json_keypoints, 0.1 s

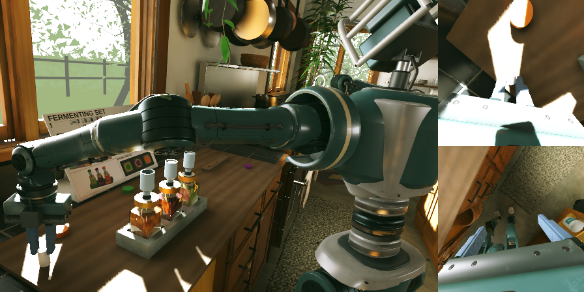R 364 -202 254, 0 0 -100, 0 -100 0, 110. L 228 747 56, 0 0 -100, -28 -96 0, 21. Base. Camera -381 661 476, 85 -44 -28, -43 -90 11
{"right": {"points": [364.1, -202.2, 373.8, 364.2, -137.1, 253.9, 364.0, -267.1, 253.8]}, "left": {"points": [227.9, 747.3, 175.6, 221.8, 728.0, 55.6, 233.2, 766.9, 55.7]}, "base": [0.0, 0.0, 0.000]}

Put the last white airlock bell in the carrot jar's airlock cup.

{"right": {"points": [364.2, -202.1, 374.1, 364.2, -137.1, 254.1, 364.1, -267.1, 254.0]}, "left": {"points": [228.5, 745.4, 190.6, 223.6, 730.5, 70.6, 232.5, 760.6, 70.7]}, "base": [0.2, -0.1, 0.000]}
